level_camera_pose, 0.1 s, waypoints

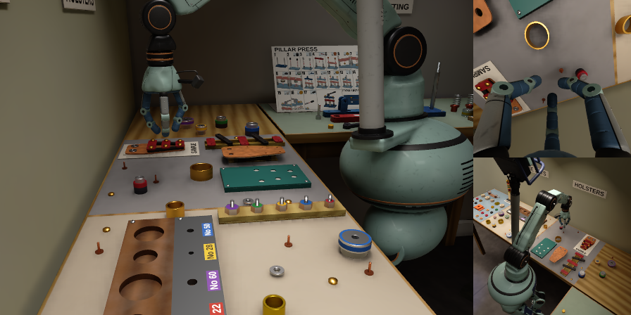R -173 248 908, 0 100 0, -72 0 -69, 29, tips 0 -28 147, 17 10 147, -17 10 147. Base. Camera 379, 0 33 94, 100 0 0
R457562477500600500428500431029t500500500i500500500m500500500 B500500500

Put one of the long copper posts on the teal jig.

R452572472500600500428500431016t500506499i494496498m506496498
